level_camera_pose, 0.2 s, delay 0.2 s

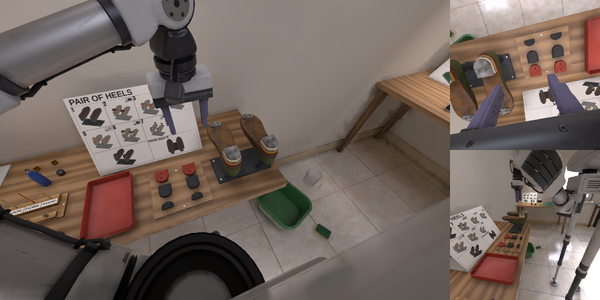R -84 273 307, -1 100 0, -94 -1 -35, 64. Base. Camera 608, 0 76 64, 100 0 0
R479568327499600500406499465064 B500500500

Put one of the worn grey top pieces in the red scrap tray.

R497582335500600500406500465064
